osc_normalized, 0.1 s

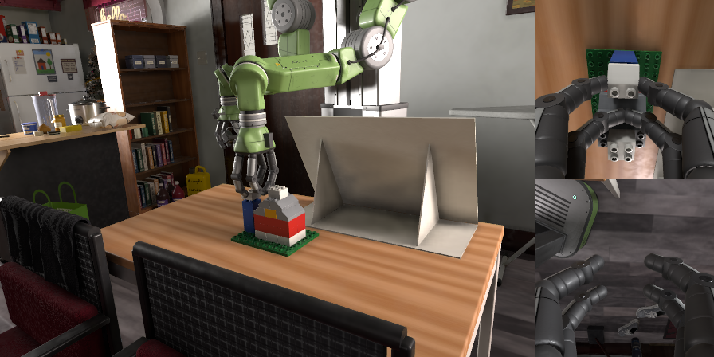R 157 -405 121, 0 0 -100, 48 -88 0, 40, tips 19 -28 147, 18 28 147, -18 28 147, -18 -28 147. L 351 168 109, 0 0 -100, -92 -39 0, 25, tips 18 18 146, 18 -22 146, -18 -4 141, -18 5 141. Base. Camera 731 924 358, -46 -85 -25, -87 49 -6

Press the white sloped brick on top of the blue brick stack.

[0.000, 0.000, 0.000, 0.000, 0.000, 0.000, 0.36, 0.000, 0.000, 0.000, 0.000, 0.000, 0.000, 0.000, 0.000, 0.000, 0.000, 0.000, 0.000, -0.003, 0.000, -0.030, 0.003, 0.014, 0.001, 0.85, 0.000, 0.000, 0.000, 0.000, 0.000, 0.000, 0.000, 0.000, 0.000, 0.000, 0.000, 0.000, 0.000, 0.000, 0.000]
